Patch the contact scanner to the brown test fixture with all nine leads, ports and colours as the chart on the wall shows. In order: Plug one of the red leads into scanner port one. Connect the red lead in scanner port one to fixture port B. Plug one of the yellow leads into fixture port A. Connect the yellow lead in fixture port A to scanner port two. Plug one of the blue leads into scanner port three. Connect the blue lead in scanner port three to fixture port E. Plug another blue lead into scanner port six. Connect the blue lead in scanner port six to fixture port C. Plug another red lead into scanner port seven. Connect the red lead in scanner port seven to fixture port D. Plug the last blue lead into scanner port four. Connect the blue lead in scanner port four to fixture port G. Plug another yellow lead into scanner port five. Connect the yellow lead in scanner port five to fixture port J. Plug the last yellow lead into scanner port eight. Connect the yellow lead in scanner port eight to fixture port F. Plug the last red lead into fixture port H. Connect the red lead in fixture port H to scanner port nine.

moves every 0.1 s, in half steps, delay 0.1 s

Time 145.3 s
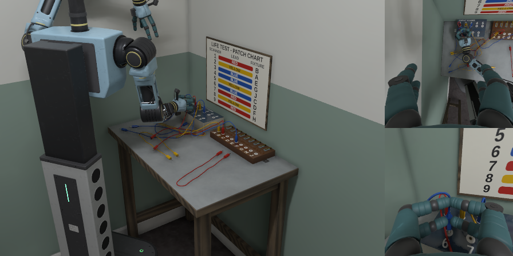C526 R495689725564504576576500436000t519496610i519506610m481509608r481491608e455656613 L444591696509596527559517421112t519566631i519434631m481434631r481566631e365532661

R498516498
R498516498
R498518498
R498516498
R498520498
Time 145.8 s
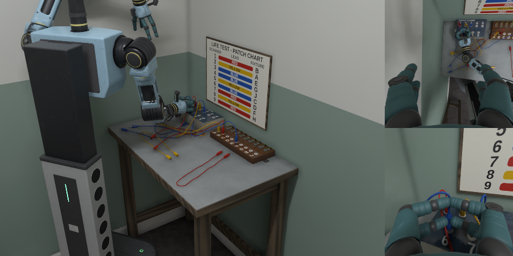C526 R495691726564503576576500436000t519496610i519506610m481509608r481491608e456656615 L444591696509596527559517421112t519566631i519434631m481434631r481566631e365532661

R498522498
R498522498
hold
hold
R500500500500500500500
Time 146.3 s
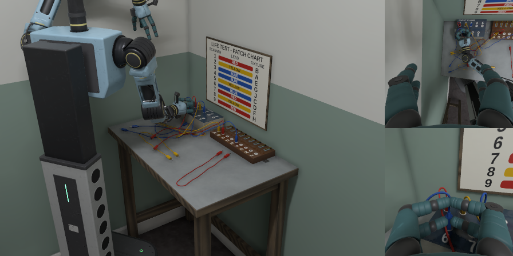C526 R495693726564503576576500436000t519496610i519506610m481509608r481491608e456655617 L443591696509596527559517421112t519566631i519434631m481434631r481566631e365532661

hold
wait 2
R498500498
hold
R496500496m500484486r500516486
R492500490t500504493i500490489m500491491r500509491
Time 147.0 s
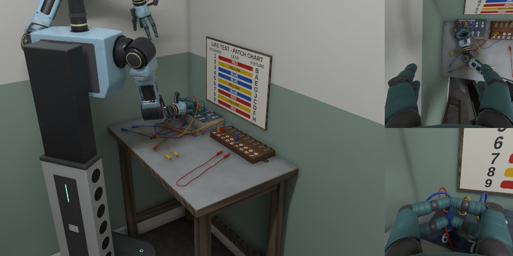C526 R495693726564503576577499436000t519496610i519506610m481509608r481491608e456655616 L444591696509596527559517421112t519566631i519434631m481434631r481566631e365532661

R485496483502498500500t500490498i500505497m500504498r500496498
R468488464502496500500t500485499i500516499m500513500r500487500
R449476443502490496500t500483501i500518501m500514501r500485501
R432450425501482486500i500513502r500488502
R424430418499474472500m500505501r500495501
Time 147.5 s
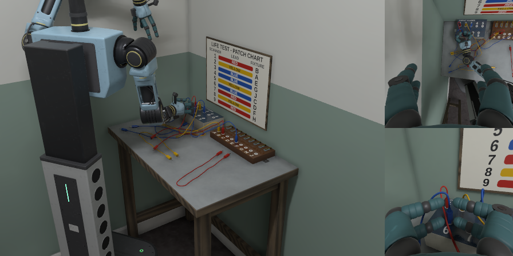C526 R491692722563503578578500437018t519483608i519517608m481518608r481482608e454658609 L444592696509596527559517421112t519566631i519434631m481434631r481566631e365532661

R428420426490460452500
R441420441481450433500i500501500
R454432458474444417500
R465448472471444409500
R471460479469444403500
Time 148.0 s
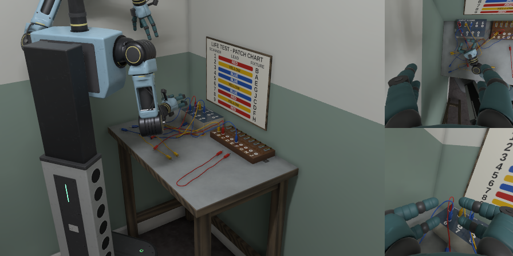C526 R478677709539495592586468461030t519477609i519523609m481523609r481477609e458659585 L444591696509596527559517421112t519566631i519434631m481434631r481566631e365532661

R479468485469446401500
R485472487469446397500
R495480490469448397500
R506492494467450398500
R514508495463452398500
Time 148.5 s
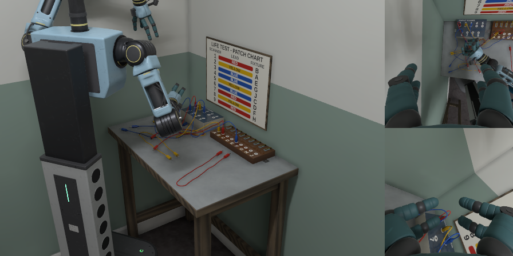C526 R473671706501502600552415501030t519477609i519523609m481523609r481477609e475652576 L444591696509596527559517421112t519566631i519434631m481434631r481566631e365532661

R516524495459454402500
R516536495453456408500e571458526
R516544493448458415500e562464537
R516548491444460421500e552468547
R515550489440462427500e545474560
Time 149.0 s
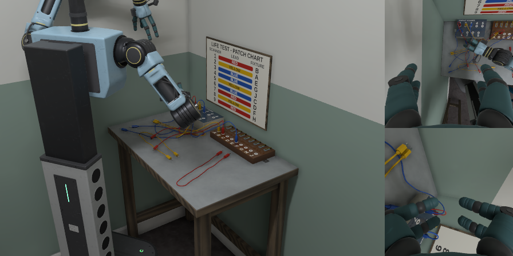C526 R476677705482537591484407534030t519477609i519523609m481523609r481477609e491644579 L444591696509596527559517421112t519566631i519434631m481434631r481566631e365532661

R515552489435466433500
R513554489431470441500
R511554487425472450500
R509554490424474458500
R507554490420474466500
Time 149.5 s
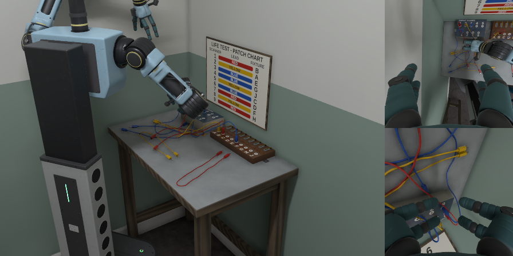C526 R479689702490578561437447557030t519477609i519523609m481523609r481477609e498640593 L444591696509596527559517421112t519566631i519434631m481434631r481566631e365532661

R504556492421474474500
R500556492423476480500
R496548492439482487500
R496536492458488492500
R496522494
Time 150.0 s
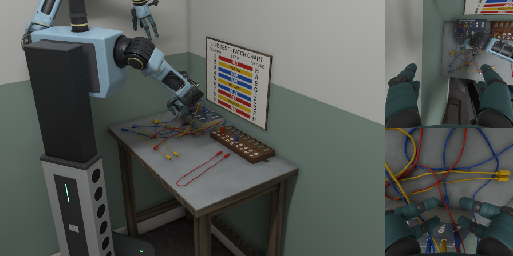C526 R481702700500599513421492560030t519477609i519523609m481523609r481477609e493639617 L444591696509596527559517421112t519566631i519434631m481434631r481566631e365532661

R496510494
hold
hold
hold
hold
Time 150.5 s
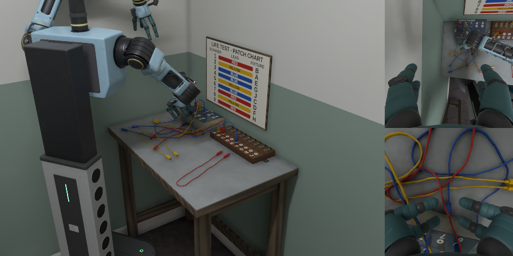C526 R481705699502600504419499559030t519477609i519523609m481523609r481477609e490638621 L444591696509596527559517421112t519566631i519434631m481434631r481566631e365532661

hold
hold
R496498500
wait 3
R489504517500504498500
R478512533498508496500
R470524540
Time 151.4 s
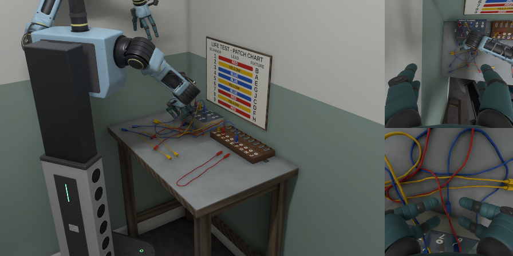C526 R480705699502600504419499559030t519477609i519523609m481523609r481477609e490638622 L444591696509596527559517421112t519566631i519434631m481434631r481566631e365532661

R468534532
R475540519
R484542507
R496534498502500500500
R506522492
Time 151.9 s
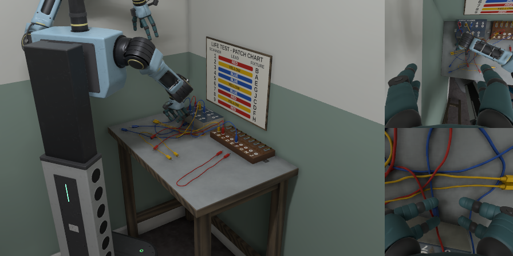C526 R475712705503600502421501562030t519477609i519523609m481523609r481477609e482639630 L444591696509596527559517421112t519566631i519434631m481434631r481566631e365532661

R515510485
R525504481
R531500476
R531500476
R523498483
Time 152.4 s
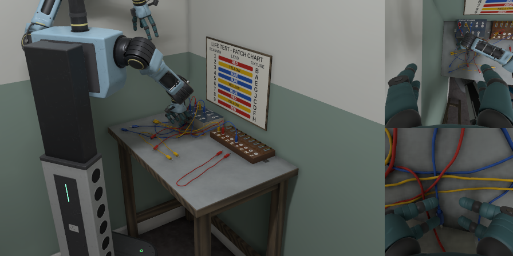C526 R479715703503600503421500562030t519477609i519523609m481523609r481477609e484640627 L444591696509596527559517421112t519566631i519434631m481434631r481566631e365532661

hold
hold
Rr500499501
R498500498
hold
hold
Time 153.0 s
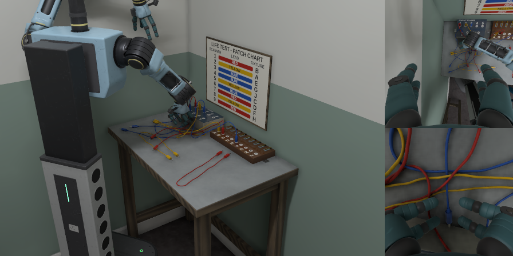C526 R482715701503600503421501562030t519477609i519523609m481523609r481477609e486640625 L444591696509596527559517421112t519566631i519434631m481434631r481566631e365532661

R498504498t500505500i500495500m500495500r500505500
R498510498
R498514496t500505500i500495500m500495500r500505500
R498516496t500505500i500495500m500495500r500505500
R498512498t500505500i500495500m500495500r500505500
R498508498t500505500i500495500m500495500r500505500
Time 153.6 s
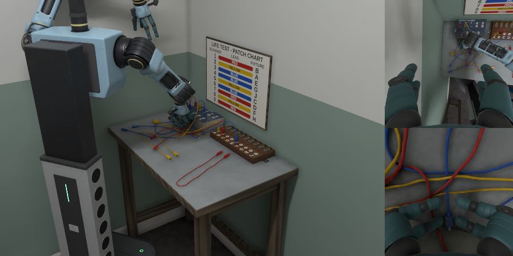C526 R482717701503600503421501562019t519483609i519518609m481518609r481483609e485640626 L444591696509596527559517421112t519566631i519434631m481434631r481566631e365532661

Rt500505500i500495500m500495500r500505500
Rt500505500i500495500m500495500r500504500
Rt500505500i500495500m500495500r500504501
Rt500505500i500495500m500501500r500499500
Rt500505500i500495500r500499500
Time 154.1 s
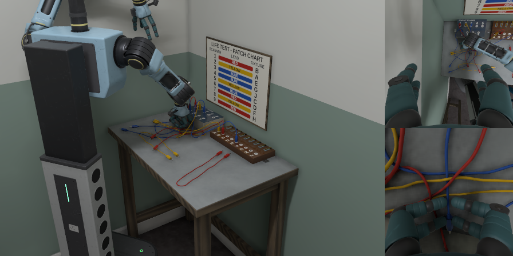C526 R482718701503600503421500562004t519491609i519511609m481512609r481489609e484640626 L444591696509596527559517421112t519566631i519434631m481434631r481566631e365532661

Rt500505500i500495500
Rt500505500i500495500
Rt500501499i500496499
Rt500504497i500494496m500494497r500505498
Rt500505496i500493495r500506497
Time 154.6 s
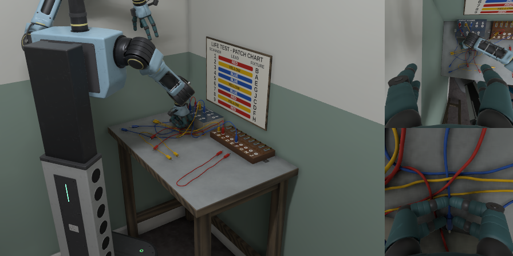C526 R482718701503600503421500562000t519494611i519508611m481513609r481488609e484640626 L444591696509596527559517421112t519566631i519434631m481434631r481566631e365532661

Rt500505496i500494495
R498498498t500504497i500495496r500503498
R496490496
R493478490
R489462483
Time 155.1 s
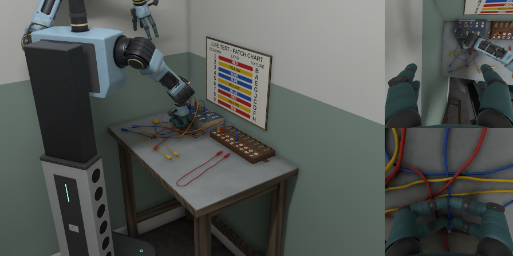C526 R482717700503600503421500562000t519494610i519508610m481511608r481490608e484640626 L444591696509596527559517421112t519566631i519434631m481434631r481566631e365532661

R485452477
R485460481
hold
hold
hold
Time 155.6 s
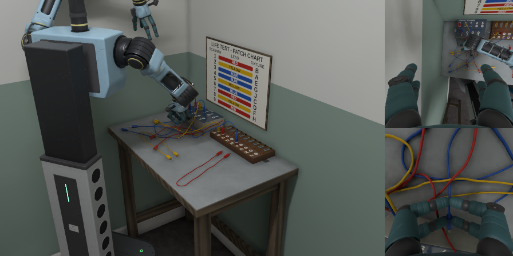C526 R480711697503600503421500562000t519494610i519508610m481511608r481490608e488640621 L444591696509596527559517421112t519566631i519434631m481434631r481566631e365532661

hold
hold
hold
R500488498504506502500
R500476500510512503500
R504452496523530511500
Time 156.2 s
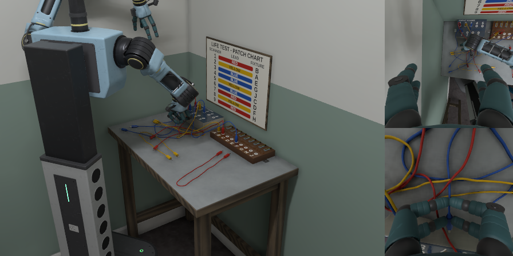C526 R480710697503600504422500563000t519494610i519508610m481511608r481490608e488640621 L444591696509596527559517421112t519566631i519434631m481434631r481566631e365532661

R508430492537548516500
R517416483549566522500
R523414477557578527500
R532416468562582531500
R540418464564584535500
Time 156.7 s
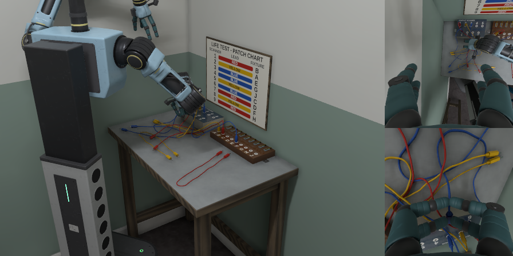C526 R483696696497595532453470583000t519494610i519508610m481509607r481492607e495641605 L444591696509596527559517421112t519566631i519434631m481434631r481566631e365532661

R550422459566580537500t500504497i500493496r500502499
R560424455568578539500t500505496i500493495m500498499r500502499
R570432450568574543500i500492495r500503499
R577440446570570544500t500506496i500492494m500497498e441496365
R583452440571568548500i500491493m500497498r500503498e414510376
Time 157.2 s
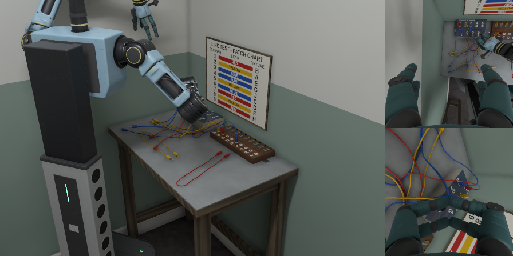C526 R494681689503570571512429570000t519495610i519507610m481507606r481494606e497638576 L444591696509596527559517421112t519566631i519434631m481434631r481566631e365532661

R589464431571568550500t500507495i500490493m500496498r500503498
R592476427571570552500m500496497r500504497
R594486423571572552500i500489492m500496497
R592496425571572554500t500508494m500495496r500505496
R590506427573570554500i500488491
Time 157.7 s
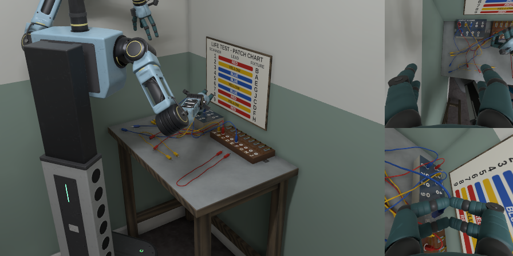C526 R512673677522535591561423515000t519495610i519507610m481506606r481494606e479641556 L444591696509596527559517421112t519566631i519434631m481434631r481566631e365532661

R587514432573570554500i500487490m500494496r500506496
R583526434575568554500
R581544438573568556500t500509493i500486489m500493495r500507495
R577562444571566556500
R564584455561560553500t500510492i500485488m500492494r500508494
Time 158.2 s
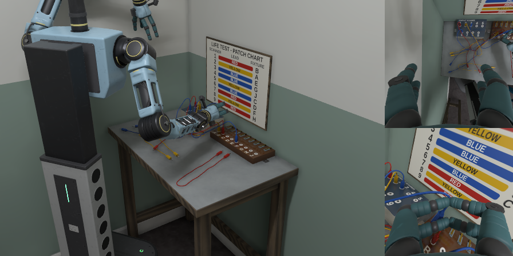C526 R530677664555506583578461451000t519495609i519507610m481506606r481495606e463647556 L444591696509596527559517421112t519566631i519434631m481434631r481566631e365532661

R546594468548552548500i500485487
R525584479534536536500m500491493r500509493
R509560488519524525500t500511491i500484486
R500534494
R498516496504506508500t500511490i500483485m500490492r500510492
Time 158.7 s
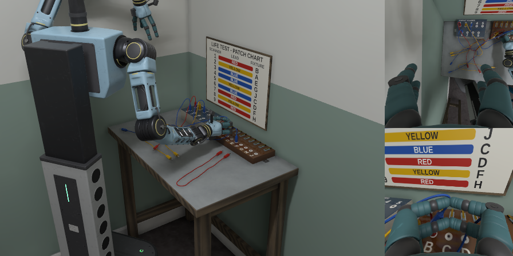C526 R539692658576503565565498424000t519496609i519507610m481506606r481495606e458654567 L444591696509596527559517421112t519566631i519434631m481434631r481566631e365532661

Ri500482484
R498502500t500512490m500489491r500511491
Rt500512489i500482483m500489490
Ri500481482m500488490r500512490
Rt500513489
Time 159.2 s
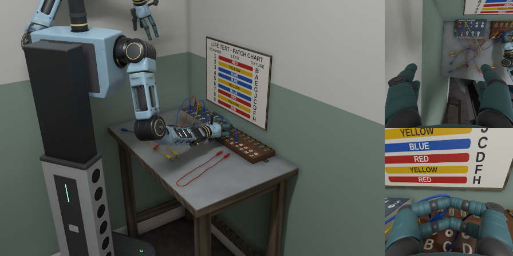C526 R539693658577504564564501423000t519496609i519507610m481505606r481495606e457655568 L444591696509596527559517421112t519566631i519434631m481434631r481566631e365532661

hold
hold
R492496494498500500500
R483494487498498500500
R463482472496496502500
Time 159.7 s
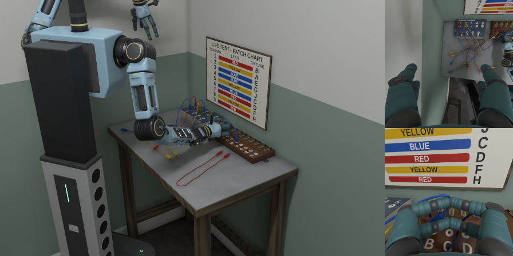C526 R538693658577504564564501423000t519496609i519507610m481505606r481496606e457655568 L444591696509596527559517421112t519566631i519434631m481434631r481566631e365532661

R444464457492490504500
R423436446482478503500
R413412444472464499500
R420404462464448502500
R433410485458436510500
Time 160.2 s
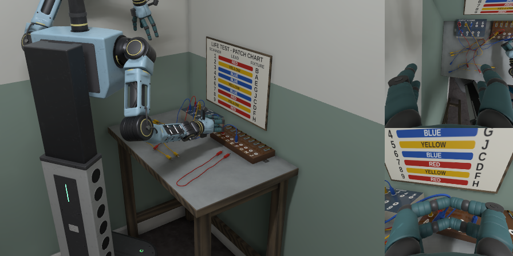C526 R526684649568514572574494432000t519496609i519507610m481505606r481496606e447648555 L444591696509596527559517421112t519566631i519434631m481434631r481566631e365532661

R444428507459432526500
R445448517460434542500m500488489e578452454
R439472519457442554500e599460471
R431496516451450557500e612468488
R424524506441456553500
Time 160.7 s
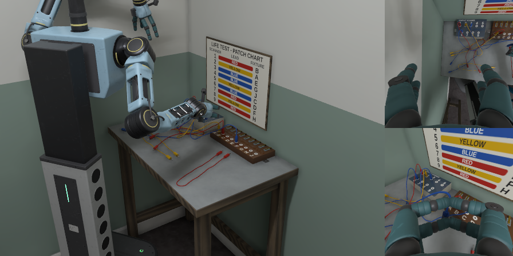C526 R513673651525547585596501471000t519496609i519506610m481505606r481496606e455637542 L444591696509596527559517421112t519566631i519434631m481434631r481566631e365532661

R426544496432462546500
R429560488424468536500
R435572481417474524500
R443586475412480510500
R452596470412486498500
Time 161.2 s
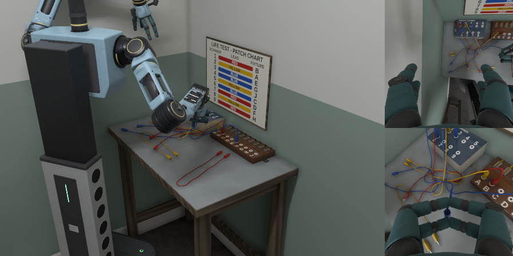C526 R498685649490583554598519489000t519496609i519506610m481505606r481496606e477633546 L444591696509596527559517421112t519566631i519434631m481434631r481566631e365532661

R467604472415492488500
R479604475425496480500
R489586483445498479500
R493560490465498484500
R496532494482498491500
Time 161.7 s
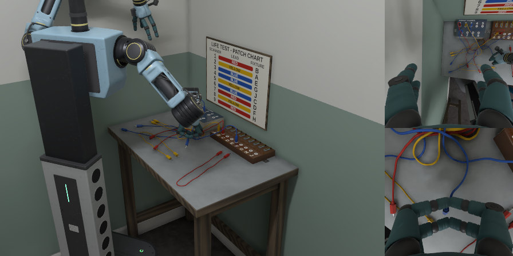C526 R493705644497600506599504487000t519496609i519507610m481505606r481496606e492636564 L444591696509596527559517421112t519566631i519434631m481434631r481566631e365532661

hold
hold
hold
hold
hold
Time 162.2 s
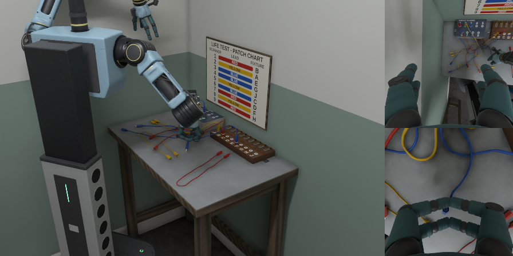C526 R493708643499600500599501488000t519496609i519507610m481505606r481496606e492639568 L444591696509596527559517421112t519566631i519434631m481434631r481566631e365532661

R498510508
R499522516
R501532522
R501534524
R501530520
R501522514
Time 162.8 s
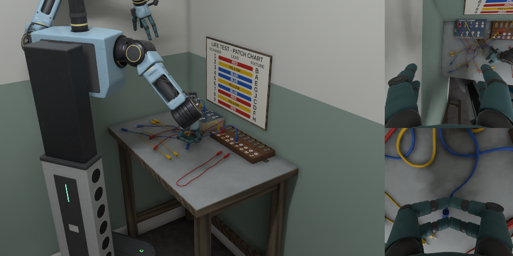C526 R493713646499600500599501488000t519496609i519507610m481505606r481496606e491641571 L444591696509596527559517421112t519566631i519434631m481434631r481566631e365532661

R498512508
hold
hold
hold
R498496498t500512489m500488490
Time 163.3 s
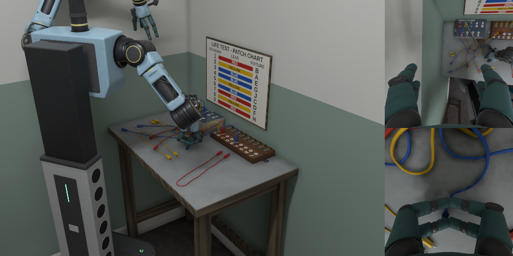C526 R493716648499600500599501488000t519496609i519507610m481505606r481496606e490643574 L444591696509596527559517421112t519566631i519434631m481434631r481566631e365532661

R498494498t500505493i500488488m500494494r500505494
Rt500492498i500503496m500507501r500492501
R498494500t500483500i500515499m500516503r500483503
R498492500t500484501i500518501m500517504r500483504
R498484500t500487501
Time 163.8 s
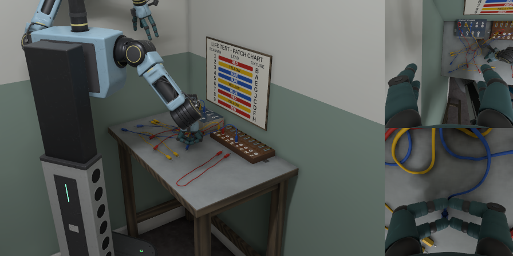C526 R493715648499600500599501488004t519489608i519509607m481510606r481490606e490643573 L444591696509596527559517421112t519566631i519434631m481434631r481566631e365532661

R498470498i500507501
R498456498t500498500
R498450498m500501500
R498452498
R498464498
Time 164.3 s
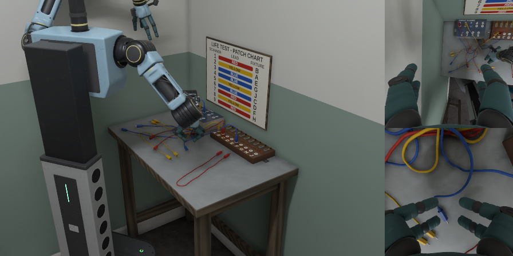C526 R493709648499600500599501488030t519477609i519523609m481523609r481477609e492641572 L444591696509596527559517421112t519566631i519434631m481434631r481566631e365532661

R498476498
R498488500
hold
hold
hold
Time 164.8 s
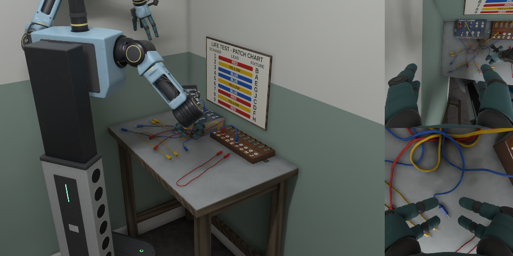C526 R493704648499600500599501488030t519477609i519523609m481523609r481477609e493640572 L444591696509596527559517421112t519566631i519434631m481434631r481566631e365532661

R490498497500486500500
R484500493498472498500
R471500489496450498500
R465500486494438498500
R465498486494436498500
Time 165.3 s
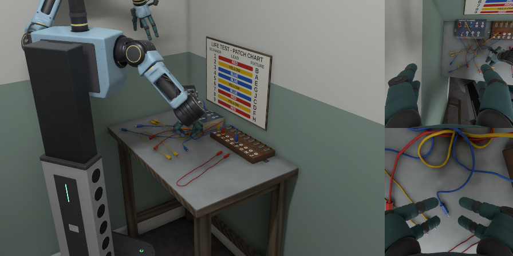C526 R491705647500600499600500505030t519477609i519523609m481523609r481477609e494639572 L444591696509596527559517421112t519566631i519434631m481434631r481566631e365532661

R471498487496446498500
R482498491498464500500
hold
hold
R496500498
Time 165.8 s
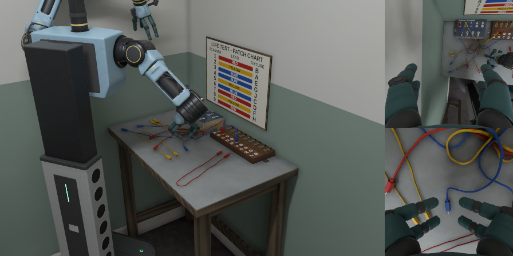C526 R486704645501600497594500534030t519477609i519523609m481523609r481477609e496637572 L444591696509596527559517421112t519566631i519434631m481434631r481566631e365532661

hold
hold
R497520490498502498500e500500500
R497542484498504498500
R499560480
R501564482
